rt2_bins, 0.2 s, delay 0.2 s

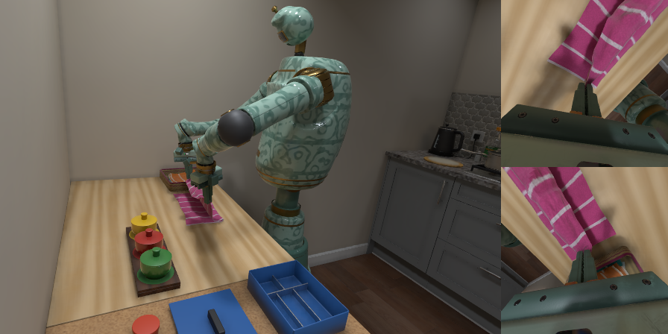R 420 -134 95, -14 3 -99, 99 -6 -14, 1. L 335 118 93, -10 -13 -99, -74 -65 16, 2. Base. Camera 351 1154 537, -15 -95 -28, -99 12 10

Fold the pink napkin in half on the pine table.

0 119 125 137 129 123 128 254 119 125 137 129 123 128 243 128 128 128
